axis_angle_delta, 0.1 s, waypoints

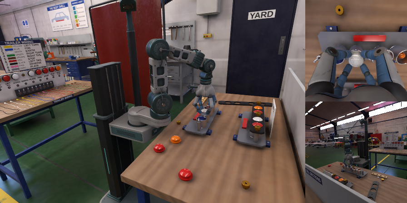R 414 163 97, 0 0 -100, 71 71 0, 42, tips 0 -30 157, 31 0 157, 0 31 157, -31 0 157. Base. Camera 642 -802 524, -48 80 -35, 87 49 -7

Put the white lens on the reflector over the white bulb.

position: 0.0 0.0 1.9; rotation: -0.74 0.08 -0.66 0.2; gripper: 5.5; thumb: 0.0 -0.6 0.0; index: 0.6 0.0 0.0; middle: 0.0 0.6 0.0; ring: -0.6 0.0 0.0
base: 0.0 0.0 0.0
